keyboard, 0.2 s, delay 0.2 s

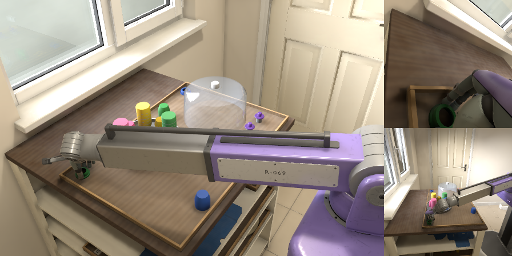R -389 831 868, -4 100 2, -25 -3 97, 36, tips 15 22 122, 21 72 123, 4 73 123, -12 68 120, -27 70 108. Base. Camera 856, -2 61 79, 100 3 0

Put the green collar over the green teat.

> d2 r27 w1 e1 x16 thumb 1 3 -2
